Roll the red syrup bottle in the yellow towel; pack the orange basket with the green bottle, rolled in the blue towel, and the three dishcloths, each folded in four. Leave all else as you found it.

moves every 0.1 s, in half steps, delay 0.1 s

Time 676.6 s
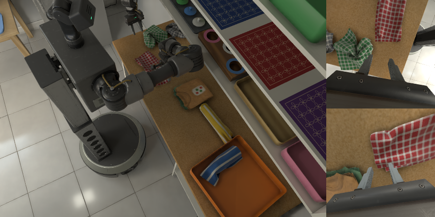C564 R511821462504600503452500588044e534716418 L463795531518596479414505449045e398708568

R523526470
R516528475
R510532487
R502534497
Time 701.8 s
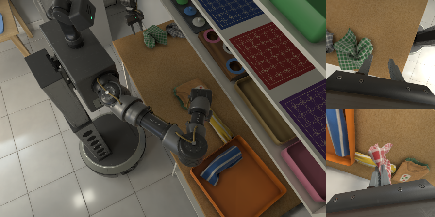C564 R554786375524596510413517546004e527706311 L463795531518596479414505449045e398708568

hold
R510496473498498496500
R523492442498494493500
R529492424496494492500
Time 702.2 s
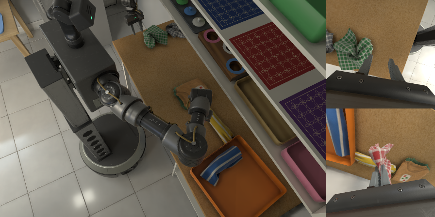C564 R554785374525596510413518546004e526707310 L463796531518596479414505449045e398708568

R529492424494494491500
R527492428494496491500
R526492429493496492500
R526492429492496491500
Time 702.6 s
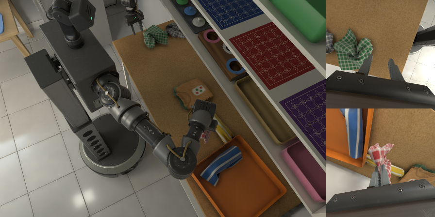C564 R560784359530595508412524542004e516713299 L463795530518596479414505449045e398708568

R525492426492496491500
R525492426494498491500
R525494426494498491500
R527494428494496491500
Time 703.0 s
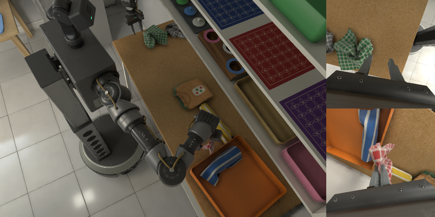C564 R566782343536593505413532538004e506719291 L463795531518596479414505449045e398708568

R529496429493496492500e464508475
R530498427493502492500e468496479
R529500424493508492500e473486482
R529498424495514494500e478488486
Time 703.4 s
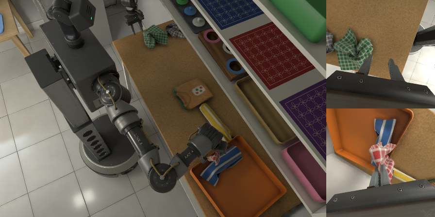C564 R572782328541591501415538536004e499719287 L463795531518596479414505449045e398708568

R532498424495514494500e483488490
R532500424495514494500
R532502421495514494500
R532502421496516492500
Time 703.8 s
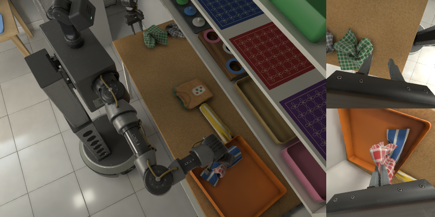C564 R578782313544590494420542543004e496717285 L463795531518596479414505449045e398708568

R531502423496516492500
R529502424495516494500
R529502424495514494500
R530502427495514494500
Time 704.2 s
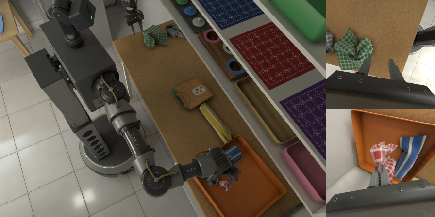C564 R583782299546588488426546549004e495717285 L463795531518596479414505449045e398708568

R527504430496514495500
R527504435496516495500
R526506439495516494500e509506504
R525506441492516494500
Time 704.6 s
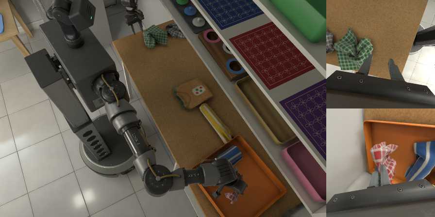C564 R590783283548585480434550556004e497717286 L463795531518596479414505449045e398708568

R524508445491518496500
R526514452490522497500
R530522457490524497500
R528524463491522498500
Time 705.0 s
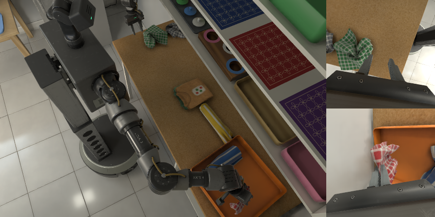C564 R595786272546583468443555561004e504717289 L463795531518596479414505449045e398708568

R526522469491520498500
R520518477491516498500
R514514485493510500500
R506506492
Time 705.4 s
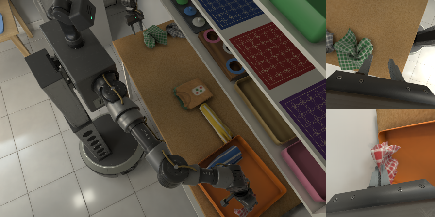C564 R599790267543581459450559564004e510717294 L463795531518596479414505449045e398708568

R502500497498502499500
hold
hold
R499500502
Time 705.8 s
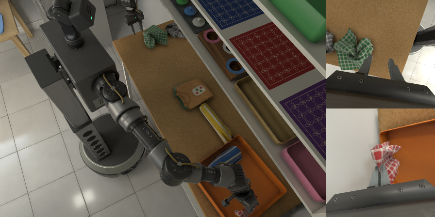C564 R600791265542580457452560564004e512717295 L463795531518596479414505449045e398708568

hold
hold
hold
hold
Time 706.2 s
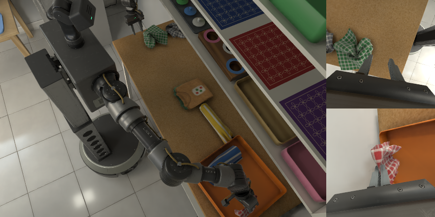C564 R600791266542580457452560564004e512717295 L463795531518596479414505449045e398708568

R505504494500502500500
R511508488499504502500
R517514488499504502500
R520518487498506503500
R514522488499508504500
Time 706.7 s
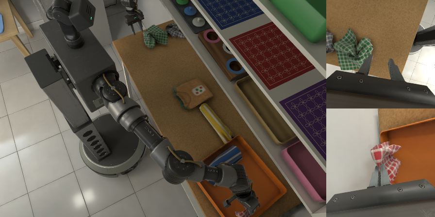C564 R602792264541580456453560565004e515718298 L463795531518596479414505449045e398708568

R506526495498508506500
R496530505500506507500
R489532514501506506500
R486532519504504505500
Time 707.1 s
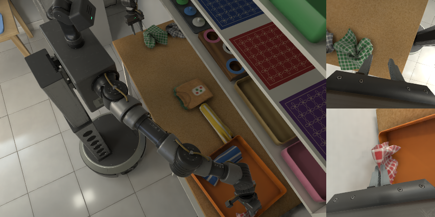C564 R604798263535581453454559567004e522720305 L463795531518596479414505449045e398708568

R485530524504502505500
R484530525505500506500
R482528524506500505500
R482526524506500505500
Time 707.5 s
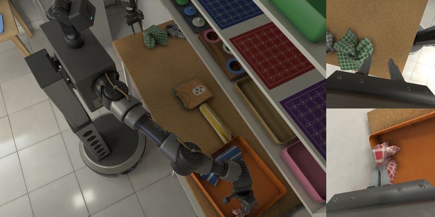C564 R601804267531583455453555569004e523721306 L463795531518596479414505449045e398708568

R482526524506500505500
R484526525506500505500
R484528525508500503500
R482528527508500503500
